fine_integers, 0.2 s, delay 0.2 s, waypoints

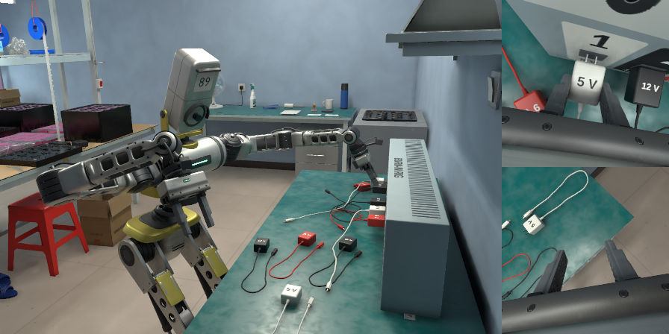R 450 -351 205, 53 -11 -84, -20 -98 0, 54. L 489 614 70, 47 17 -87, 35 -94 0, 39. Base. Camera 1126 -1007 605, -60 76 -27, 79 61 -3
44988,-35099,20496,29486,-2996,8675,5383,48860,61430,6959,-29052,-5194,-7733,3898,0,0,0

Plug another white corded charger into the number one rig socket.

44995,-35101,20490,29487,-2997,8674,5383,50091,61937,6994,-29060,-5148,-7771,2883,-1,-1,-7
